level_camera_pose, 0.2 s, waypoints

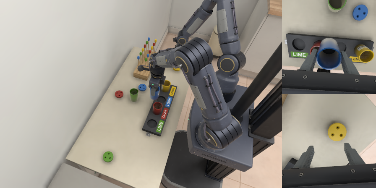R 263 946 956, 0 100 0, 92 0 38, 70. L 94 854 664, -1 100 0, 35 1 94, 54. Base. Camera 1023, 2 80 60, 100 -2 0
R566737489500600500592500538070 L524713416499600500535501594054 B500500500

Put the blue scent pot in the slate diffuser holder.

R568740495500600500596500529070 L533719423500600500535500594049
